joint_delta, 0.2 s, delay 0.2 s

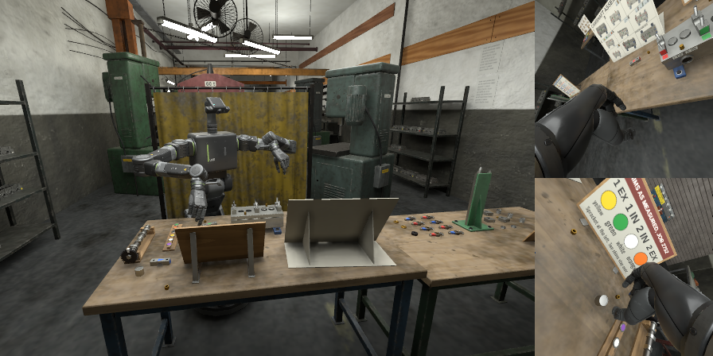R joints 83 50 -87 94 45 -76 55, 572 -317 117, -5 -25 -97, 99 -17 -1, 28, tips 15 17 124, 15 76 125, 7 44 74, -10 40 66, -21 39 59. L joints 74 65 -57 135 58 -97 56, 402 270 227, 0 17 -99, -100 0 0, 25, tips 15 -19 125, 15 -74 126, 7 -44 74, -10 -40 66, -22 -39 60. Torso joints 291. Base. Camera 1609 -633 590, -81 53 -26, 55 83 -1

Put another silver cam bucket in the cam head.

R443507489469456562517501t500501500i500500500m500500500r500500499l500500500 L500500500500500499500499t500500500m500500500r500500500l500500500 B500500500
